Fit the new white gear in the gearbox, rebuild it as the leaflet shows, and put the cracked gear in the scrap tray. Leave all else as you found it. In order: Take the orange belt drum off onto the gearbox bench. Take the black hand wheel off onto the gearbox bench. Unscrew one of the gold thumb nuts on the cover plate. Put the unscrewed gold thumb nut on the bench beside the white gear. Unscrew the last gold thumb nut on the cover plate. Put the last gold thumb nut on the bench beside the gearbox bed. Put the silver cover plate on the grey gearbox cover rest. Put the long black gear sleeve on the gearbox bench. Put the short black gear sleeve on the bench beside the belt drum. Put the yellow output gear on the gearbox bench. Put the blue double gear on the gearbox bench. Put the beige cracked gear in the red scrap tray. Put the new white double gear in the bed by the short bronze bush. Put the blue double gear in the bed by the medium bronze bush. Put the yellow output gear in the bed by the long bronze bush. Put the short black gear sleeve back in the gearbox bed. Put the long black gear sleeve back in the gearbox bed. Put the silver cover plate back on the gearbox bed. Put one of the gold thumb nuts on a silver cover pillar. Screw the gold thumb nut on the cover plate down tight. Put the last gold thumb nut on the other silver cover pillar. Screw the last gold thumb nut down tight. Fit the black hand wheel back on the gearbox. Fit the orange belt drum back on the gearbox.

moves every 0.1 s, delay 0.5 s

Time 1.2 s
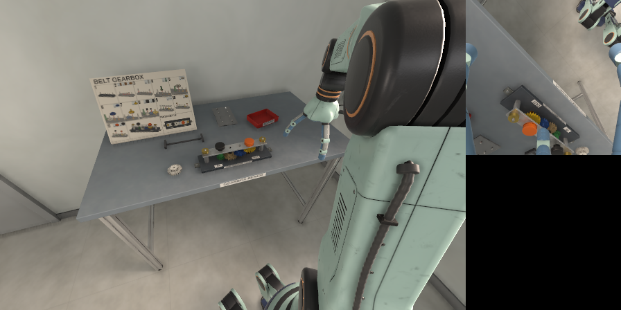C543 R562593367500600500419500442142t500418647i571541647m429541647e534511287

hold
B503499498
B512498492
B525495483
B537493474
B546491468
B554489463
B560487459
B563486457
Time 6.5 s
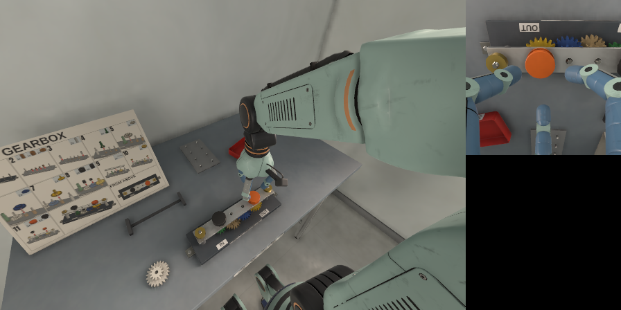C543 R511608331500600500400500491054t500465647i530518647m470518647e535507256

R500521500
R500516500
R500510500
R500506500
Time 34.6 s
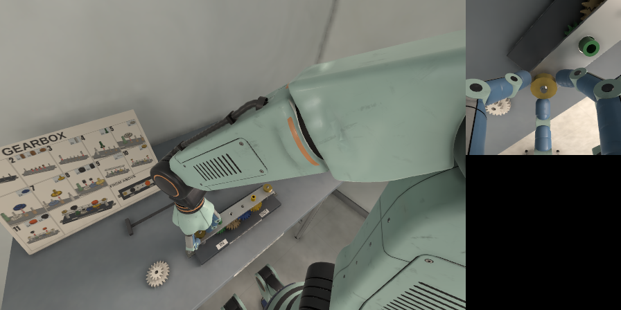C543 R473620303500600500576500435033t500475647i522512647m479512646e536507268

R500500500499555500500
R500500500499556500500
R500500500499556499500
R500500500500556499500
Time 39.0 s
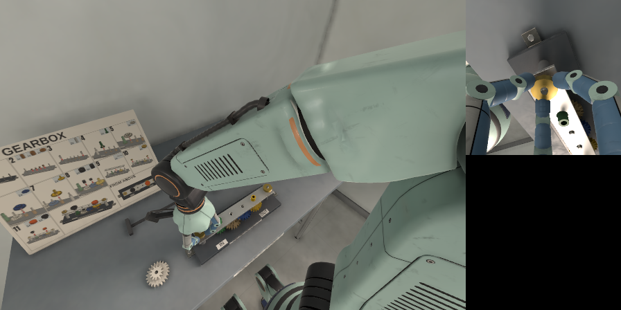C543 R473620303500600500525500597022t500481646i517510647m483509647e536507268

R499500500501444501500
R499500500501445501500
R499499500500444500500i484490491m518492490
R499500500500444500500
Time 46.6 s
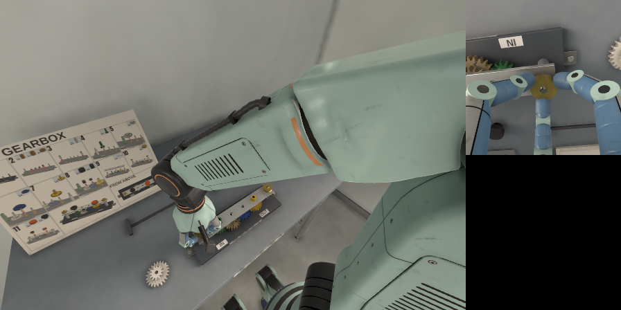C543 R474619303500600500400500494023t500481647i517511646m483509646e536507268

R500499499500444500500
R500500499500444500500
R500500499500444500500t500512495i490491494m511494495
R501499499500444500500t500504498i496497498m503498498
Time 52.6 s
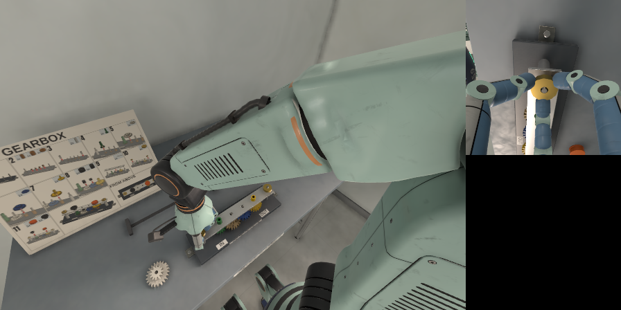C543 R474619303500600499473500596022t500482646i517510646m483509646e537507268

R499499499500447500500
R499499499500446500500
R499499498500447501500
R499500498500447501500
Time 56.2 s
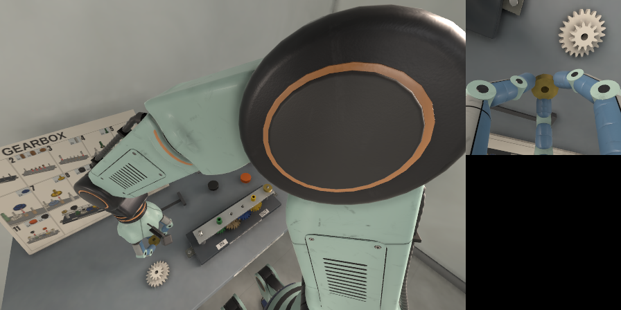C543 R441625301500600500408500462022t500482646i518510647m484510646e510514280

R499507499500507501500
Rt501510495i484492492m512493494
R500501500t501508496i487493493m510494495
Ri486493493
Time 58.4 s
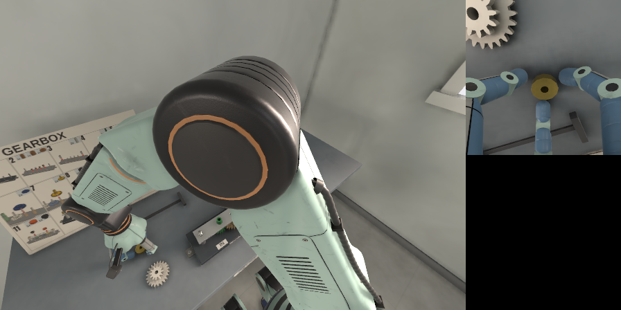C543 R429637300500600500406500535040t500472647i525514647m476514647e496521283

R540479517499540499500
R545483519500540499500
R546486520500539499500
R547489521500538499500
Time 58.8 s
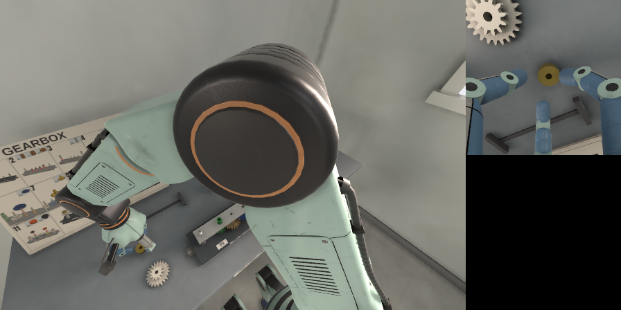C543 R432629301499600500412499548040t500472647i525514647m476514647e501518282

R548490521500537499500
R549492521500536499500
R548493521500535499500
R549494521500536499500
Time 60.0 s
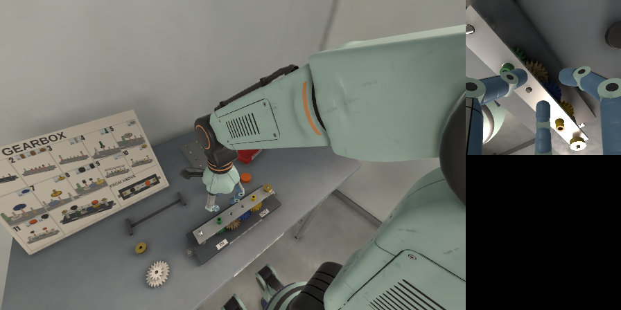C543 R491614325499600499558501582040t500472647i525514647m476514647e535507265

R533502515501533498500
R523503510500528499500
R514503507500523499500
R507503504500514499500
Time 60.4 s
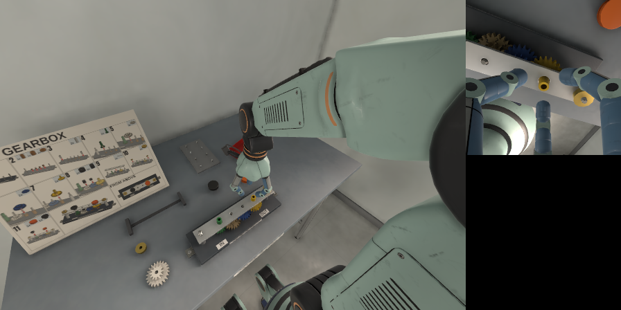C543 R512613333499600499593502536040t500472647i525514647m476514647e533507261

hold
hold
hold
R500506500501500499500
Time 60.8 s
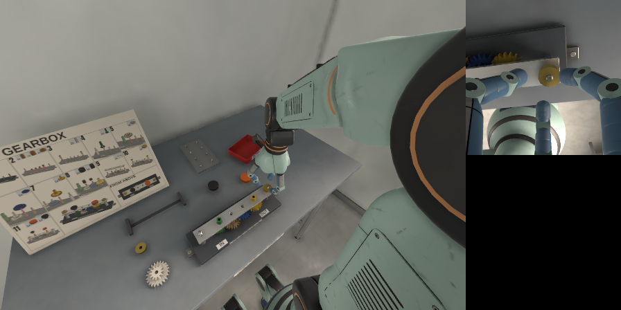C543 R525614338499600499599501490040t500472647i525514647m476514647e530507263

R500512500
R500514500
R500512500
hold
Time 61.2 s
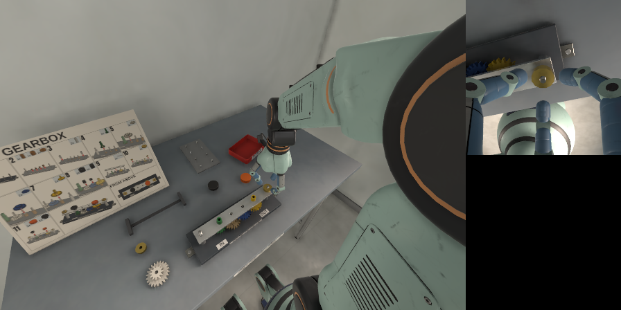C543 R526614339500600499598500482040t500472647i525514647m476514647e530507265

hold
R500500500
Rt500505500i495497500m504498500
hold
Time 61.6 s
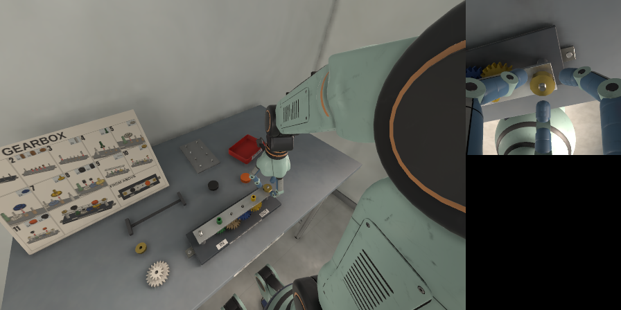C543 R526619339500600500598500482040t500472647i525514647m476514647e530507266

Rt500505500i495497500m504498500
Rt500505500i495497500m505497500
Rt500505500i495497500
Rt500499500i495497500m505497500
Rt500502499i498499499m501499499
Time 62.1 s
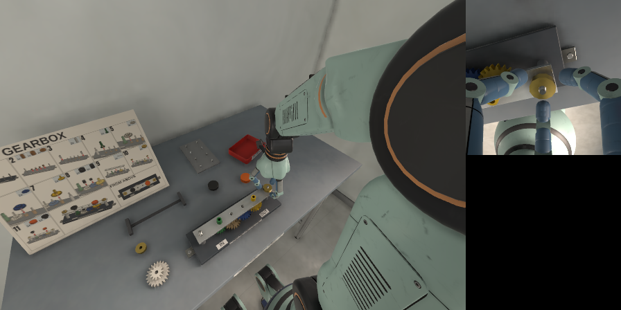C543 R526620339500600500598500482038t500473647i524513647m476514647e530508267

R500501500t500507497i492496496m507496497
Rt500513495i486492492m513493493
Rt500515493i483490490m517491491
Rt500514494
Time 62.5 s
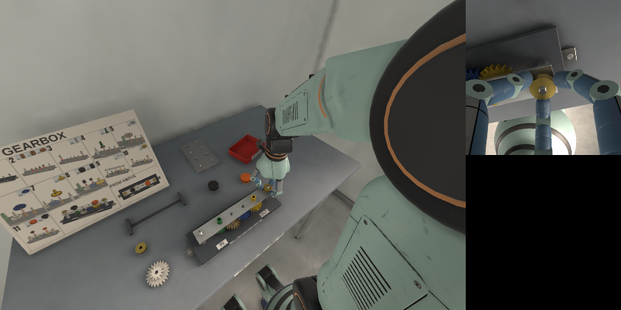C543 R526620339500600500598500482026t500478647i518510647m482511647e530508267

hold
hold
hold
R500500500500479500500
R500500500500457500500
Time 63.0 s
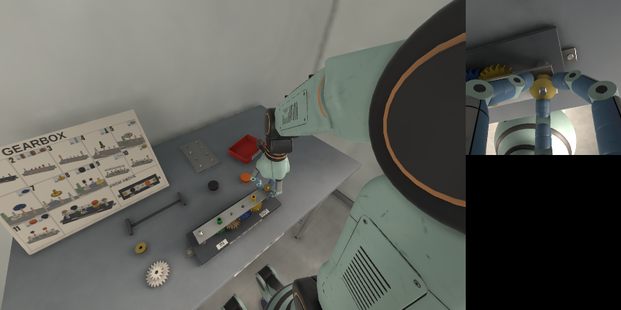C543 R526620339500600500598500482023t500479646i516509646m483510646e530508268

R500500500500449500500
R500500500500448499500
R501500500500447499500
R501500500499447500500
R501500500499447500500
R501500500500448500500
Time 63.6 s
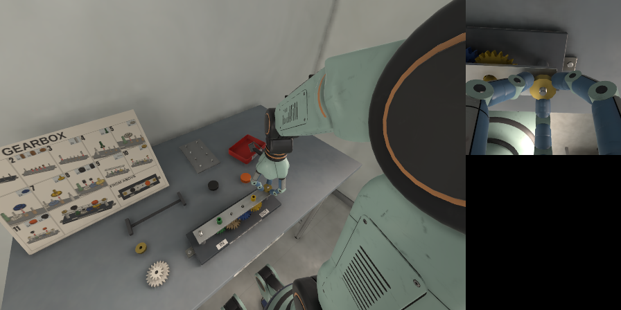C543 R526620339500600500597500522023t500480646i516509646m483509646e530508268

R501500500500448500500
R501500500500448500500
R501500500500448499500
R501500500500447499500
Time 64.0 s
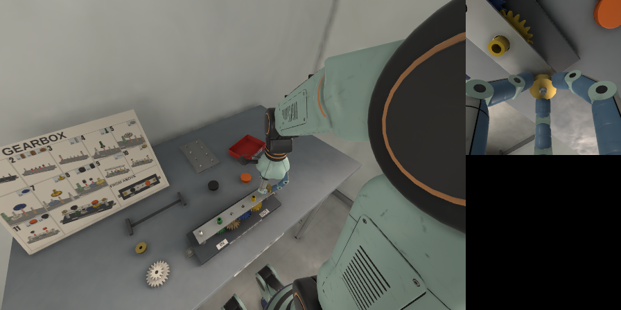C543 R526620339500600500552500585023t500479646i516509646m483509646e530508268

R500500500500447500500
R501500500500448500500
R501500500500448500500
R500500500500448499500
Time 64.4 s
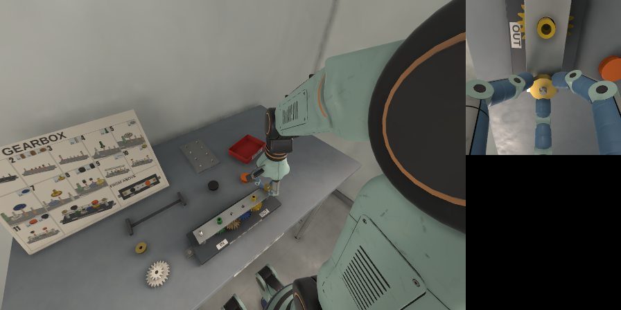C543 R526620339500600500478500597023t500480646i517509647m483509646e530508268

R500500500500447499500
R500500500500447500500
R500500500500448500500
R500500500500448500500
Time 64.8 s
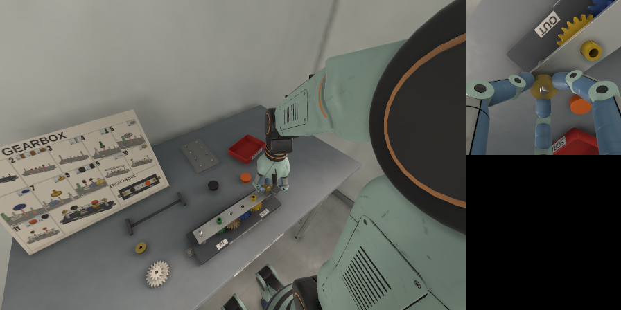C543 R526620339500600500415500553023t500480646i517510647m483510646e530508267

R500500500500448499500
R500500500500447499500t500510496i488491494m513493494
R500500500500447500500t500503499i496497498m504498498
R500500500500451500500t500499500i501501500m499501500
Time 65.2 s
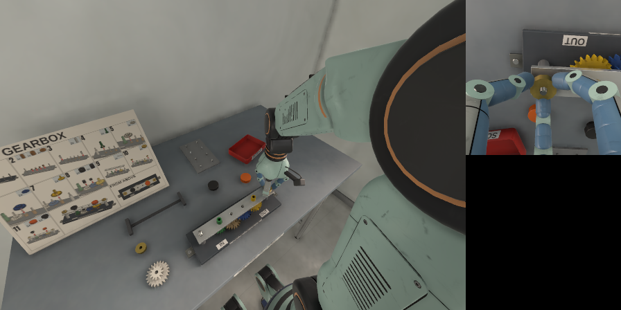C543 R526620339500600500403500476023t500480646i516510646m483510646e530508267

R500500500500469500500t500497500i503502500m497502500
Rt500495500i504502500m496502500
Rt500494500i506503500m495503500
R500500500500500500500t500497500m497502500
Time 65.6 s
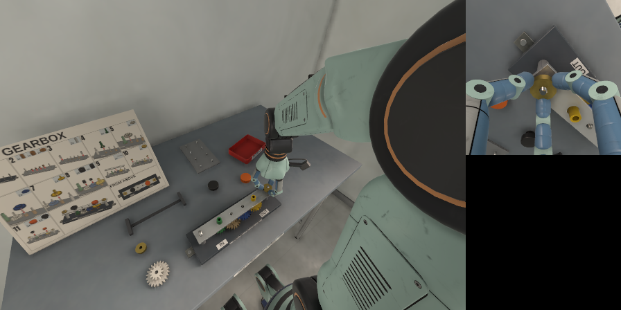C543 R526620339501600500448500415023t500480646i517510647m483510646e530508267

Ri503501500
R500500500500504500500i501500500
R500500500500523500500
R500500500500544500500
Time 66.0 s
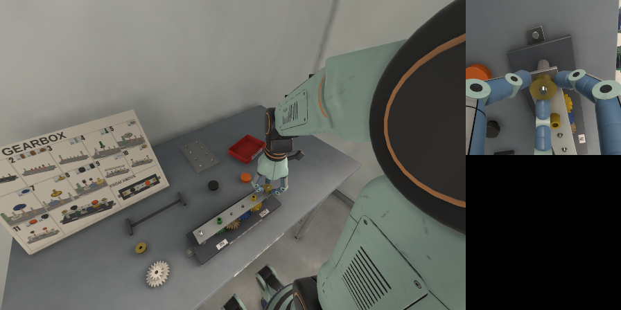C543 R526620339500600500482500402031t500475647i520512647m479512646e530508267

R500500500500554500500
R500500500500555500500
R500500500500556500500
R500500500500556500500
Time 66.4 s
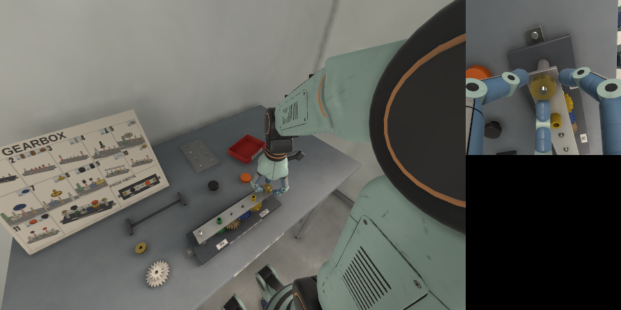C543 R526620339500600500476500403037t500473647i523514647m477513647e530508267

R500500500500555500500
R500500501500556500500
R500500501500555500500
R500500500501555500500
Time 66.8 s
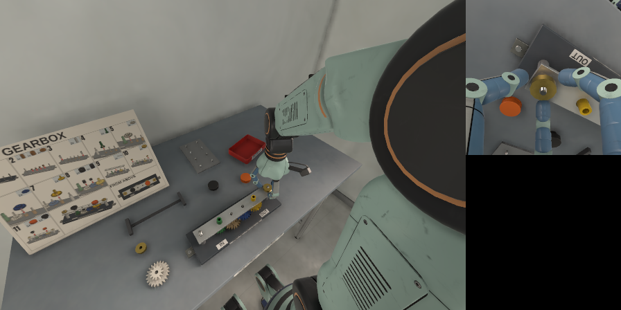C543 R526620339501600500414500449037t500473647i524514647m477513647e530508267

R500500499501556500500
R500500500500557501500
R500500500500556501500
R500500500500556500500
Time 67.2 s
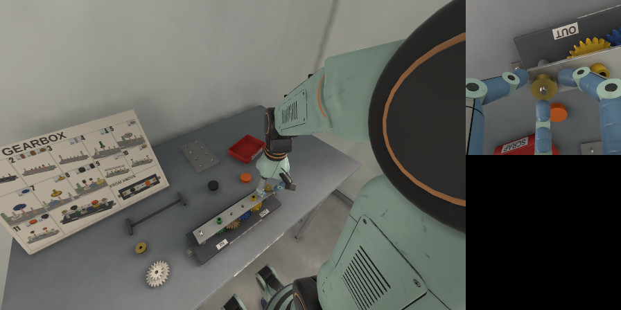C543 R526620339501600500404501529037t500473647i524514647m477513647e530508268

R500500500500555500500
R500500500500555500500
R500500500501555500500
R500500500501555500500
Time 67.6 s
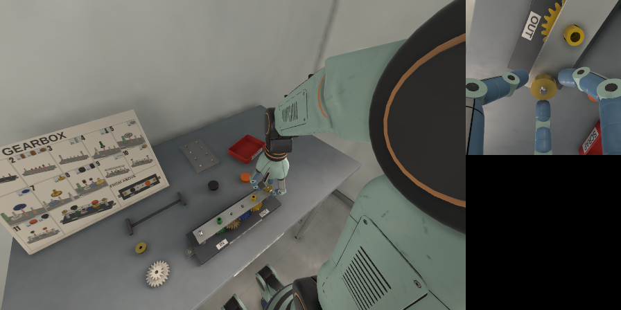C543 R526620339500600500458500591037t500473647i524514647m477513647e530508268

R500500500500556501500
R500500500500555501500
R500500500500555500500
R500500500500555500500
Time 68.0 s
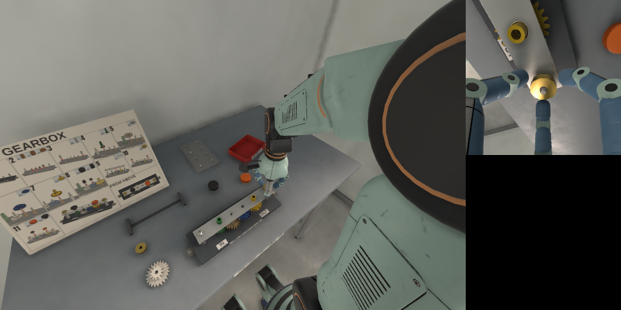C543 R526620339501600500539500592037t500473647i524514647m477513647e530508268

R500500500501556500500
R500500500501555500500
R500500500500555500500
R500500500500556500500t500505500i495497500m504498500
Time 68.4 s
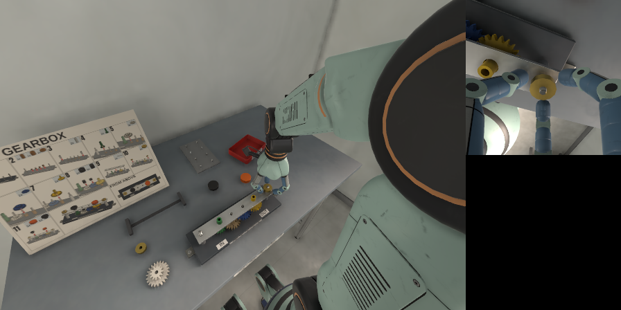C543 R526620339500600500594500533037t500473647i524514647m477513647e530508268

R500500500500555500500
R500500500500551500500t500505500i495497500m504498500
R500500500500532500500t500505500i495497500m504498500
R500500500500512500500t500505500i495497500m504498500
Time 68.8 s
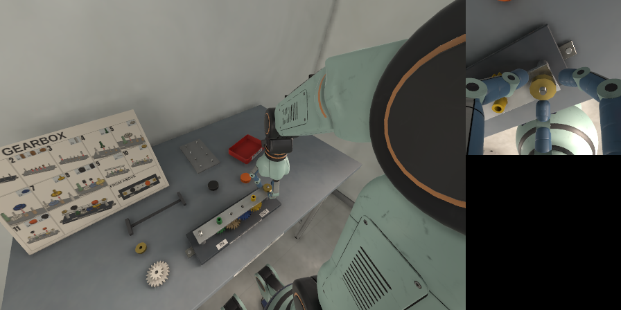C543 R526620339500600500588500452037t500473647i524514647m477513647e530508267

Rt500501500i498499500m501500500
Rt500505497i492496496m506496497
R500501500500495500500t500510495i486493492m512492493
R500500500500476500500t500514494i482491490m516490491
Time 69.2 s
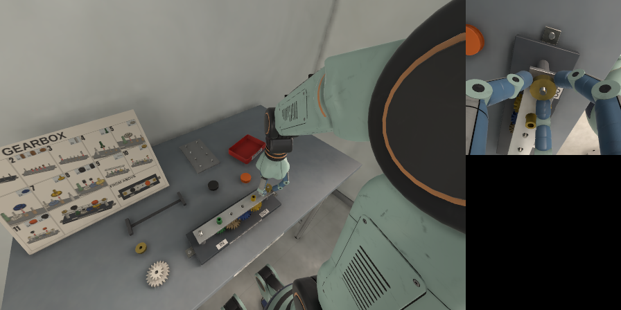C543 R526620339501600500530500405027t500478647i519511647m481511647e530508268

R500500500500456500500t500513494
R500500500500447500500t500511495i486492493m515492493
R500499499500444500500t500512494i485491491m516492491
R500499499500444500500
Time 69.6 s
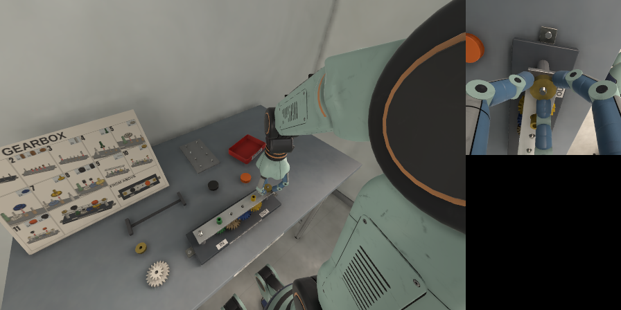C543 R526620339501600500526500404024t500480647i517509647m482511647e529508268

R500500499500444500500t500513494
R500499499500444500500m516492492
R500499499500444500500
R500499499500444499500
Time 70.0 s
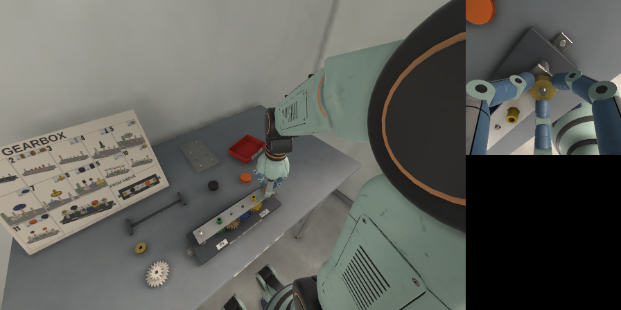C543 R526620339501600500579500439022t500481646i516509646m482510646e530508268

R501499499500444499500
R501499499499443500500
R501499500499444500500
R501499500500444500500
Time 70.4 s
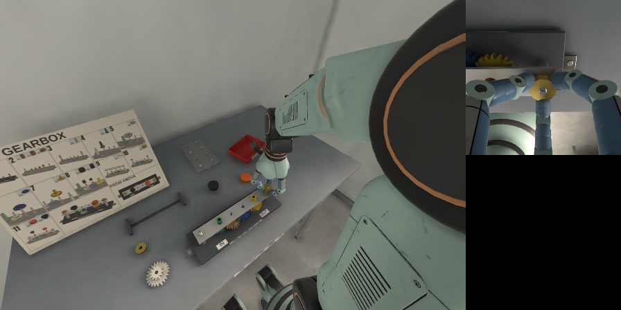C543 R526620339500600500598500517022t500481646i517509646m483510646e530508267

R501499500500445500500
R501499500500445499500
R501499500500444499500i483493491m515491492
R501499500500443500500
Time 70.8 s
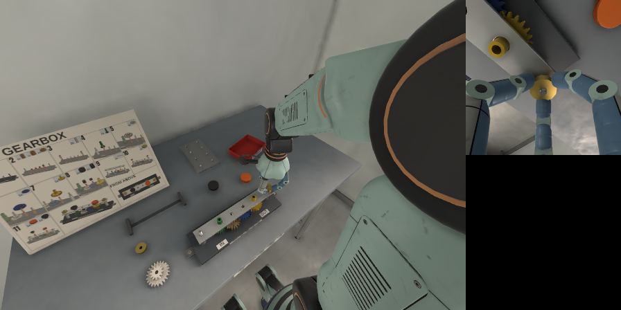C543 R526620339500600500552500585022t500481646i517509646m483510646e530508267

R501499501500444500500
R501499501500444500500
R501499501500444500500
R501499501500444499500
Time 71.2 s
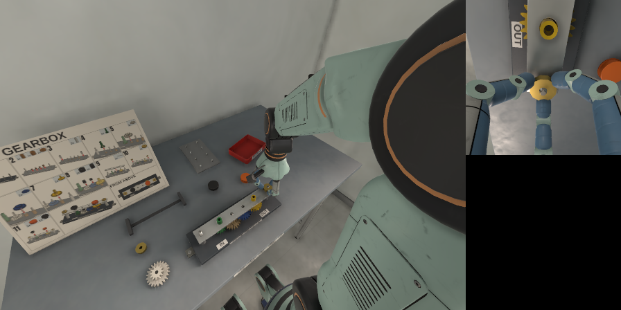C543 R526620339501600500473500596022t500481646i517509646m483510646e530508267

R500499501500444499500
R500499501500444500500
R500499501500443500500
R500499501500444500500
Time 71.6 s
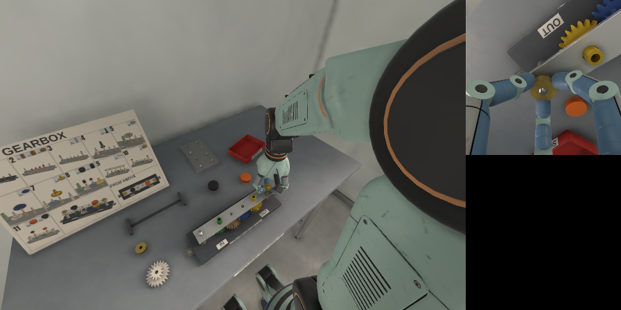C543 R526620339500600500410500544022t500481646i516510646m482510646e530508268

R500499501500444500500t500509496i488493494m512493494
R500499501500444500500t500503499i496498498m504498498
R499499500500449500500t500499500i501501500m499500500
R499500500500468500500t500497500i503501500m498501500
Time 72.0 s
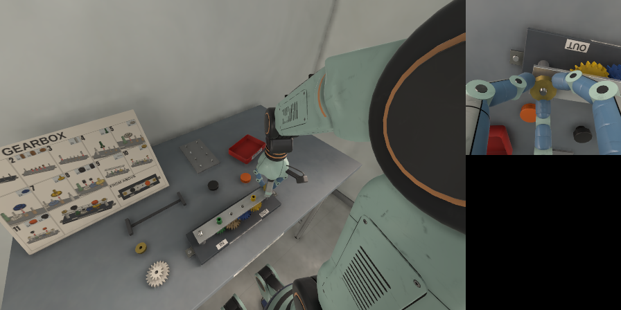C543 R526620339500600500407500463022t500481646i516510646m482510646e529508268

R500500500500488500500t500495500i504502500m496502500
Rt500494500i506503500m495504500
Ri504502500m497502500
R500500500500504500500
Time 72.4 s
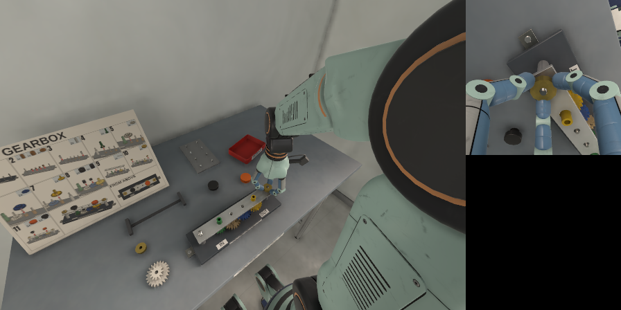C543 R526620339500600500465500406024t500481646i517510646m481510646e529508268

R500500500500523500500
R500500500500544500500
R500500500501554500500
R500500500501556500500
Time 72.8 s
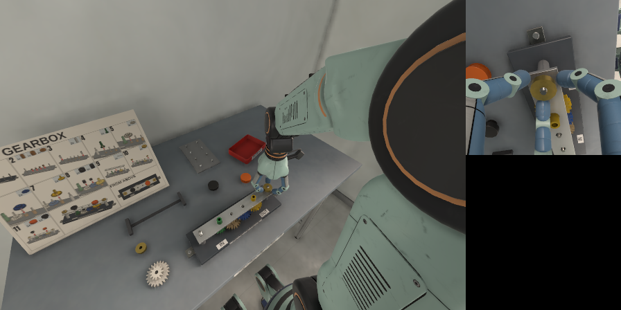C543 R526620339500600500484500401035t500474647i522513647m477513646e530508268

R500500499500556500500
R500500500500556501500
R500500500500555501500
R500500500500556500500
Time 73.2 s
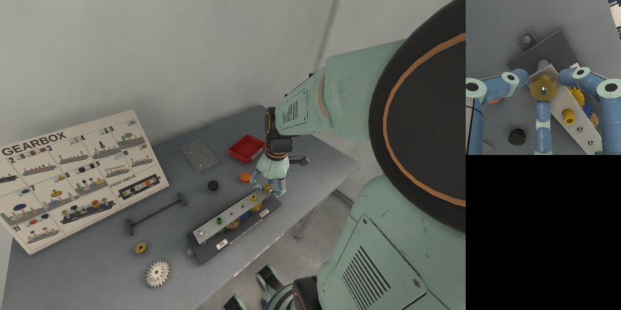C543 R526620339500600500443500418037t500473647i523513647m477513646e530508268

R500500500500556500500
R500500500500555500500
R500500500500555500500
R500500500500556501500
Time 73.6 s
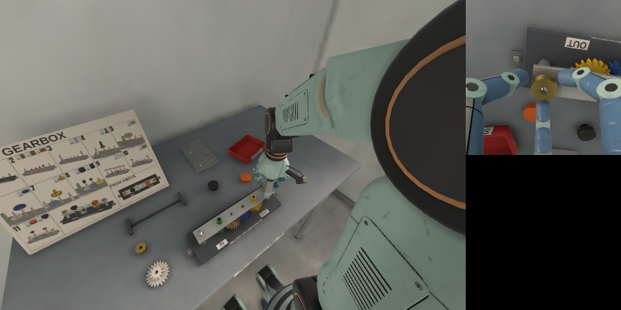C543 R526620339500600500401500487037t500473647i523513647m477513646e530508267

R500500500500556501500
R500500500500556500500
R500500500500556500500
R500500500500556500500
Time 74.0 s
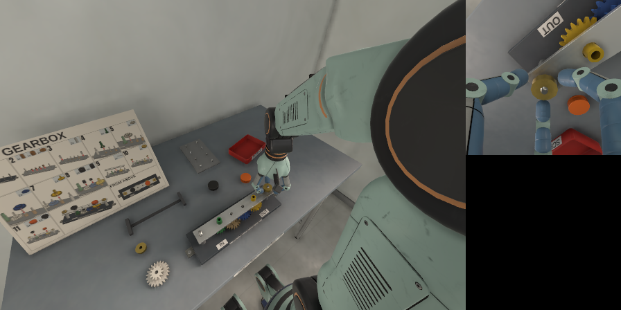C543 R526620339501600500424501565037t500473647i523513647m477513646e530508267

R500500500501556500500
R500500500501555500500
R500500500500555501500
R500500500500556501500
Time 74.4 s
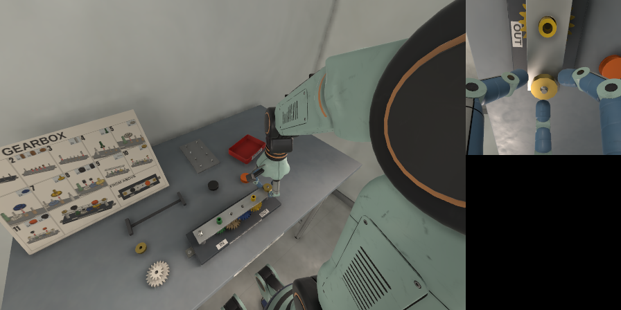C543 R526620339501600500497500600037t500473647i523513647m477513646e530508267

R500500500500555500500
R500500500500556500500
R500500500500556500500
R500500500500555500500
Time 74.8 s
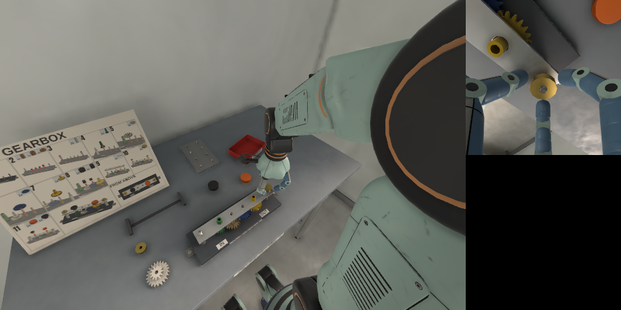C543 R526620339501600500572499569037t500473647i523513647m477513646e530508267

R499500500501556500500
R500500500501556500500t500505500i496498500m504498500
R500500500500556500500
R500500500500552500500t500505500i496498500m504498500
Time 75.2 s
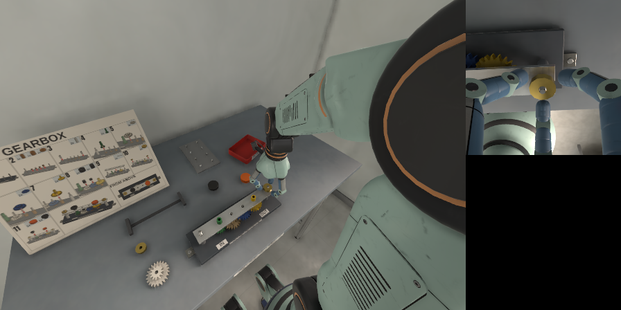C543 R526620339500600500600500493037t500473647i523513647m477513646e530508268

R500500500500532500500t500505500i496497500m504498500
R500500500500512500500t500505500i496497500m504498500
Rt500501500i496497500m499500500
R500500500t500503499i497498499m503498499
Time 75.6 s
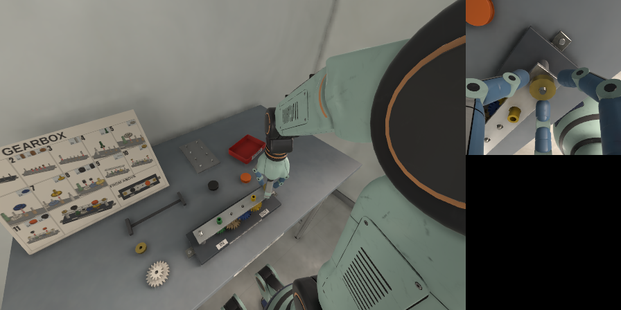C543 R526620339500600500562500421033t500475647i522513647m478512646e530508267

R500500500500496500500t500508496i491495495m510494495
R500500500500477500500t500511495i488493493m513492494
R500500500500456500500i489493494
R500500500500446500500i489492494
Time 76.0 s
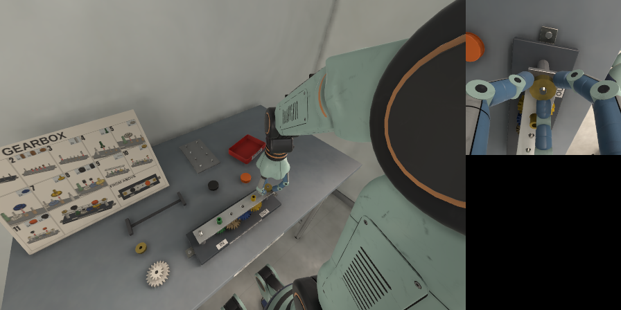C543 R526620339501600500526500404025t500480647i518510647m481511647e530508267

R500499500500445500500t500511495i488491493m513492493
R500499500500443500500t500513494i486490492m515491492
R500500500500444500500m516491492
R500500499500444500500
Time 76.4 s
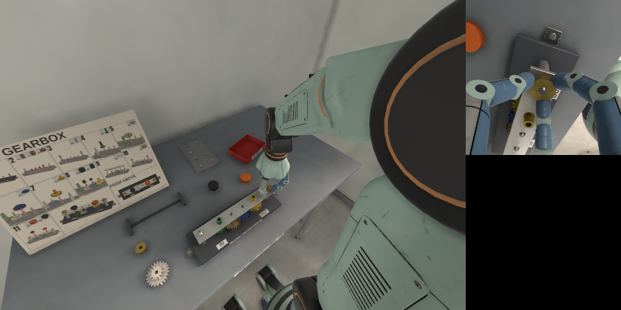C543 R526620339501600500548500413023t500480646i516510646m482510646e530508267

R500499499500445499500i486490492m515491492
R500499500500445499500
R500500500499444500500
R500499500499444500500
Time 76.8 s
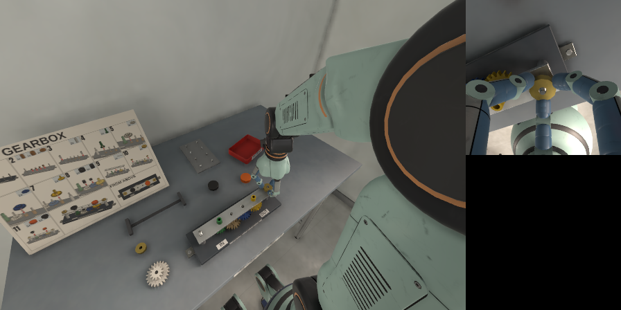C543 R526620339500600500597500477023t500481646i516510646m483510646e530508267

R501499500500445500500
R501500499500445500500
R501499499500444500500
R501499500500444500500
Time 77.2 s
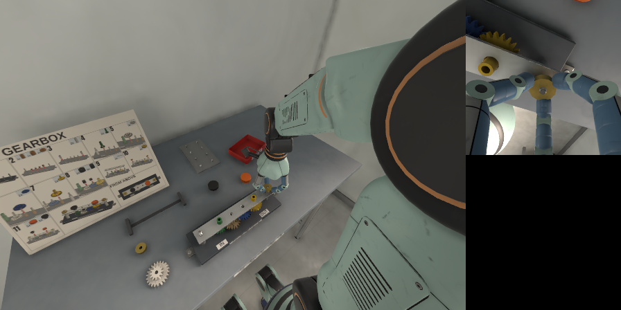C543 R526620339501600500582499557022t500481646i516510646m483510646e530508267

R501500500500444499500
R501499500500445499500
R501499500500444500500i485489491m513490492
R501500500500444500500
